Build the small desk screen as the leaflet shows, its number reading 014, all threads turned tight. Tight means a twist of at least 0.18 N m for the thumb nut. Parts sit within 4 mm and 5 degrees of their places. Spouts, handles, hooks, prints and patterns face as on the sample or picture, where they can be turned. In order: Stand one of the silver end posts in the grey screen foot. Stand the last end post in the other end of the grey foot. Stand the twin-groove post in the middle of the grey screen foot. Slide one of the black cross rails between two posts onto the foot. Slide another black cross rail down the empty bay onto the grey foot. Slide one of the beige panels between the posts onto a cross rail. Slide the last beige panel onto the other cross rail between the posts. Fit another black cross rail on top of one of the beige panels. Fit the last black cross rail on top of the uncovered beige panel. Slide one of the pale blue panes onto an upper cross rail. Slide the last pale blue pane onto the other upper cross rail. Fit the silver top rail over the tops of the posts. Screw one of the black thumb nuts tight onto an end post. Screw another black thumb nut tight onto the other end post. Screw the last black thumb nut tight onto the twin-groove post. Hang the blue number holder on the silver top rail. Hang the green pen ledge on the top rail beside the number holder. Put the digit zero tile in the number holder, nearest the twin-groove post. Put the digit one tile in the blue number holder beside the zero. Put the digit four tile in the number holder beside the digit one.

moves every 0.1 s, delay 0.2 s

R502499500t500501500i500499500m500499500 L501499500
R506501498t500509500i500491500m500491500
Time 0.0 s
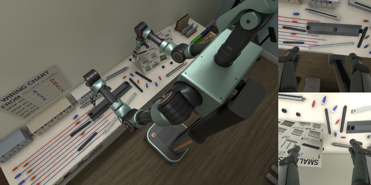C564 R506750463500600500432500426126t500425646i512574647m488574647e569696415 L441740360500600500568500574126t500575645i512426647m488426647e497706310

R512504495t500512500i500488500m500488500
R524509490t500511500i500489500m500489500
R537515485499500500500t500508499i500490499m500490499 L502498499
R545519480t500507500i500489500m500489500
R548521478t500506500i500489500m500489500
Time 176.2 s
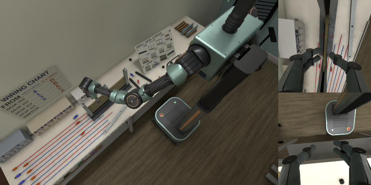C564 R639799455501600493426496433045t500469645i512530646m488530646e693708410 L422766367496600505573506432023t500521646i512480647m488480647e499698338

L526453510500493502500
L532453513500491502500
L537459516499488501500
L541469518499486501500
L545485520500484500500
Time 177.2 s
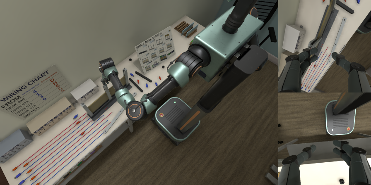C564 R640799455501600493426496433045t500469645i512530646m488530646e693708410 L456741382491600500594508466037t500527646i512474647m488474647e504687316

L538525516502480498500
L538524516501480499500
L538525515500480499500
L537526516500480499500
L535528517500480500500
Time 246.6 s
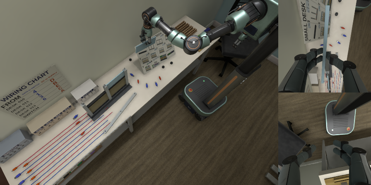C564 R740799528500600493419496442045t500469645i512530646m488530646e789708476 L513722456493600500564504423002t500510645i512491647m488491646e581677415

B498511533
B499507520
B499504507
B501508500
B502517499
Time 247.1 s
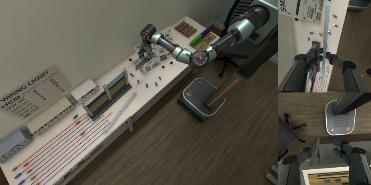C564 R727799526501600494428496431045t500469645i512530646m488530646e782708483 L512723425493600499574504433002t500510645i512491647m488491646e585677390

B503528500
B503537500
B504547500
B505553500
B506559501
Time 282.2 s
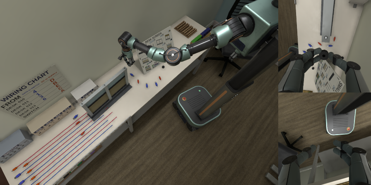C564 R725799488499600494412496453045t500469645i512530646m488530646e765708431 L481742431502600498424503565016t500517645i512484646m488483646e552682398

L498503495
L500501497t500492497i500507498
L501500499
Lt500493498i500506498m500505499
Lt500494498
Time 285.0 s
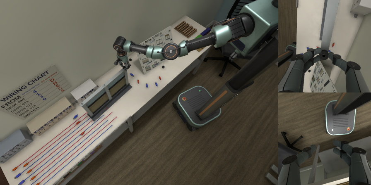C564 R725799488499600493412496453045t500469645i512530646m488530646e765708432 L474746424502600498420503559017t500517645i512484647m488483646e550681406

hold
hold
L501499500500522500500
L501499500500545500500
L502499501500556500500
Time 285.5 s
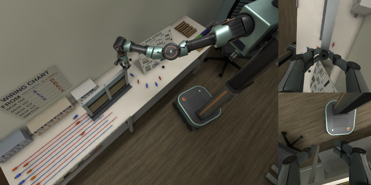C564 R725799488499600494412496453045t500469645i512530646m488530646e765708432 L474746424502600498421503561017t500517645i512484647m488483646e550681406

L502499500500556500500
L502499500500556500500
L502499500500557500500
L503499500500557500500
L503499500500558500500
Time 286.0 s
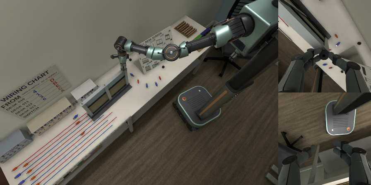C564 R725799488499600493412496453045t500469645i512530646m488530646e765708432 L475746424500600497508503600017t500517645i512484647m488483646e551681404

L503499499500557500500
L502499499500557500500
L502499499500556499500
L502499499500556499500
L501499499500557500500
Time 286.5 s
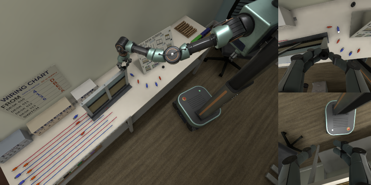C564 R725799488499600494412496453045t500469645i512530646m488530646e765708431 L475746424497600498590503544017t500517645i512484647m488483646e552681399

L501499499501556500500
L502499499500556499500
L501499499500557500500
L501499499500558500500
L501499499500556500500t500496499i500505498
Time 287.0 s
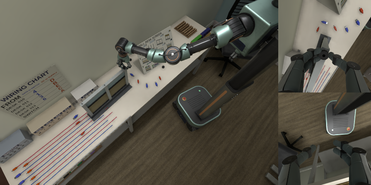C564 R725799488499600494412496453045t500469645i512530646m488530646e765708432 L475746424498600501590502456017t500517645i512484647m488483646e552681398

L501499499500556500500
L500499500500558500500
L500499500500557500500
L500499500500557500500
L501499500500557500500
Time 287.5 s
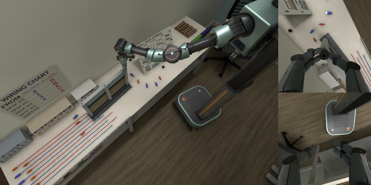C564 R725799488499600494412496453045t500469645i512530646m488530646e765708432 L475746423500600503498503400017t500518645i512485646m488483646e551681400

L501499500500557500500
L500499500500556500500
L500499501500557500500
L501499501500557501500
L501499501500554501500t500496499i500503499m500502500
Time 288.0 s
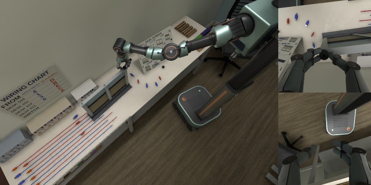C564 R725799488499600494412496453045t500469645i512530646m488530646e765708432 L474746423503600501414503449017t500518645i512485646m488483646e550680404

L501499500500535500500t500499500i500501500m500501500
L501499500500516500500t500501500i500499500m500499500
Lt500502500i500498500m500498500
Lt500503500i500497500m500496500
L501498500500500500500t500504500i500496500m500495500
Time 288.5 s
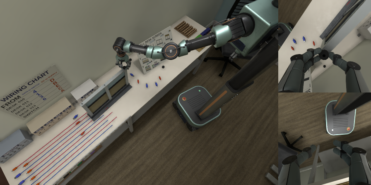C564 R725799488499600494412496453045t500469645i512530646m488530646e765708432 L474746424503600500401503511019t500519646i512484646m488482646e550680406

Lt500505500i500494500m500495500
Lm500497500
L502499500
L502499500500496500500
L501498499500477500500i500499500
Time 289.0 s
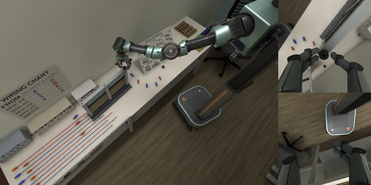C564 R725799488499600493412496453045t500469645i512530646m488530646e765708432 L474746424503600500401503511030t500524646i512478646m488477647e550680406

L501498499500456501500
L502498499500444501500
L503499498500443500500
L502499499500443500500
L502499499500442500500
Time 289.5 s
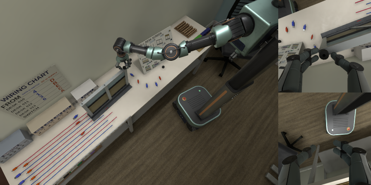C564 R725799489499600493412496453045t500469645i512530646m488530646e765708432 L474746424502600501409502459031t500525646i512476647m488477647e550680404

L503498500500444500500
L503498500500444500500
L502498499500445500500
L502499499500445500500
L502499500500446501500
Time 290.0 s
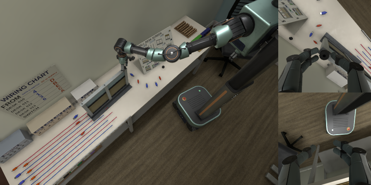C564 R725799488499600493412496453045t500469645i512530646m488530646e765708432 L475746423500600502497502400031t500525646i512476647m488477647e551681401

L502499501500444501500
L502498500500444500500
L502498501501444500500
L502498501500443500500
L502499501500443500500
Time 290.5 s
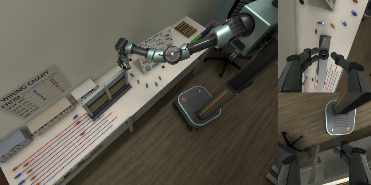C564 R725799488499600494412496453045t500469645i512530646m488530646e765708432 L475746423498600501583502444031t500525646i512476647m488477647e552681398

L502499501500441500500
L501499501500442501500
L501499501500443501500
L501499501500441500500
L501498500500443500500
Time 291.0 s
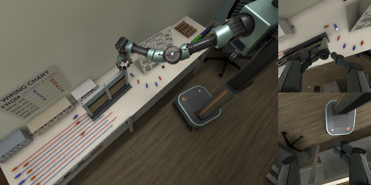C564 R725799488499600494412496453045t500469645i512530646m488530646e765708432 L475746424498600499590503543031t500525646i512476647m488477647e552681399

L500498500500443500500
L500499500500443500500
L501499500500441500500
L501499500500443501500
L500498500499443501500
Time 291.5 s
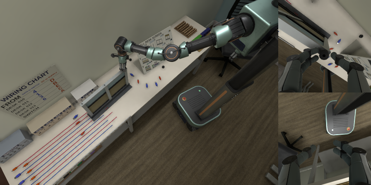C564 R725799488499600494412496453045t500469645i512530646m488530646e765708432 L475746424500600498508502600031t500525646i512476647m488477647e551681403

L500498499500442500500
L501498500500443500500t500498500i500501500m500502500
L501499499500458500500t500495500i500505500m500505500
L501499500500478500500t500495500
L501498499500493500500t500495500i500505500m500505500
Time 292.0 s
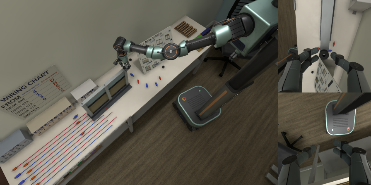C564 R725799488499600493412496453045t500469645i512530646m488530646e765708432 L474746424502600498420503559030t500524645i512477647m488477647e550681406

Lt500498500i500501500m500501500
Lt500492497i500506498m500506498
Lt500486495i500510497m500510497
L502499500t500486494i500511496m500511496
L502498500500516501500
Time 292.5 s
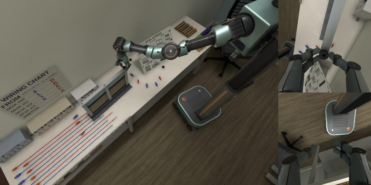C564 R725799488499600493412496453045t500469645i512530646m488530646e765708432 L474746424503600499413503550018t500518645i512482646m488483646e550681406

L502498500500539500500t500489496i500510497m500509497
L502498500500554500500t500490496m500508497
L502498501500557500500m500508498
L502498500500558500500t500491497i500509498m500507498
L503498500500557500500
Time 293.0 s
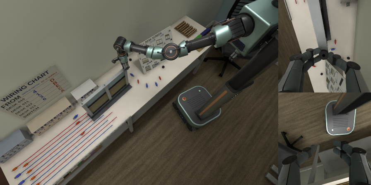C564 R725799489499600493412496453045t500469645i512530646m488530646e765708432 L475746424502600498454503589016t500517645i512482646m488484646e550681406

L503498499501557500500i500508497
L502499499501557500500t500492497i500507497m500505498
L502499499500557500500t500493498i500506498m500504499
L502498499500558500500t500494498
L502498499500558500500
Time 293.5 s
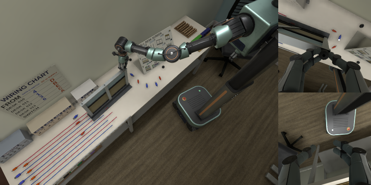C564 R725799488499600494412496453045t500469645i512530646m488530646e765708432 L475746424499600498552502585017t500517645i512483646m488484646e551682401

L502499499500557500500i500505499
L502499499500557500500m500504499
L502498499500558500500t500494498
L501499499500558500500t500495498m500503499
L501499499500558500500i500505498
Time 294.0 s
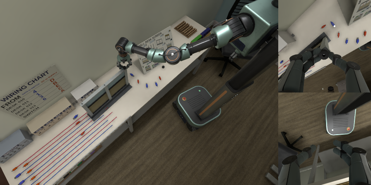C564 R725799488499600494412496453045t500469645i512530646m488530646e765708432 L475746424497600500600503497017t500518645i512482647m488484646e552681398

L501499500500557500500
L501499499500557500500
L500498499500558499500
L500498500500556500500t500494498m500504499
L501499500500555500500
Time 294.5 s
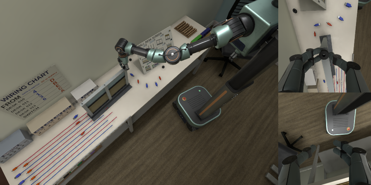C564 R725799488499600494412496453045t500469645i512530646m488530646e765708432 L475746423498600502557503418018t500518645i512482646m488484646e552681398

L501498500500555500500t500493497i500506498
L501498500500555500500t500493498
L500498501500557500500
L501498501500557500500m500505498
L501499501500558500500
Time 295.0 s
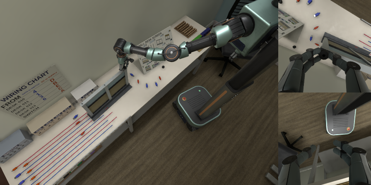C564 R725799488499600494412496453045t500469645i512530646m488530646e765708432 L474746423502600502453503412017t500518645i512482646m488484646e551681402

L501499500500559501500t500494498m500504499
L502498501500559501500i500505499m500503499
L502498500500546500500t500497499i500503499m500502499
L501499500500525500500t500499500i500501500m500501500
L501499500500509500500t500502500i500499500m500499500
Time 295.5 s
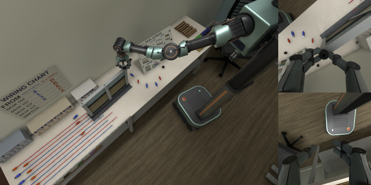C564 R725799489499600493412496453045t500469645i512530646m488530646e765708432 L474746424503600500400503496017t500518645i512482646m488484646e550681405

Lt500503500i500497500m500497500
Lt500504500i500496500m500496500
Lt500505500i500495500m500494500
L501498500i500497500
hold
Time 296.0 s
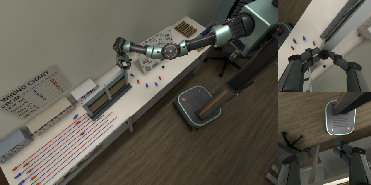C564 R725799489499600493412496453045t500469645i512530646m488530646e765708432 L474747424503600500401503510025t500522646i512479647m488481646e550680406

L502498500500488500500m500498500
L502498499500466501500
L501498498500449501500
L501499498500442500500
L502499499500441500500
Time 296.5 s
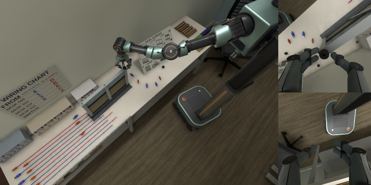C564 R725799489499600493412496453045t500469645i512530646m488530646e765708432 L474746424503600500401503488031t500525646i512477647m488477646e550680405

L503498500500442500500
L503498499500443500500
L502498499500443500500
L502498499500444500500
L502499500500446500500
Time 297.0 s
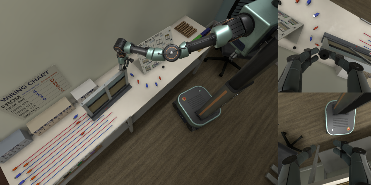C564 R725799488499600493412496453045t500469645i512530646m488530646e765708432 L475746423501600502470502405031t500525646i512477647m488476646e551681402

L502499500500446501500
L503499500500444501500
L503498500500445500500
L502498501501444500500
L502498501500443500500
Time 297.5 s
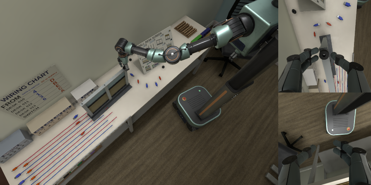C564 R725799488499600493412496453045t500469645i512530646m488530646e765708432 L475746423498600501563502422031t500525646i512477647m488476646e552681398

L502499501500443500500
L501499501500443500500
L501499501500442501500
L501498501500443501500
L501498500500443500500
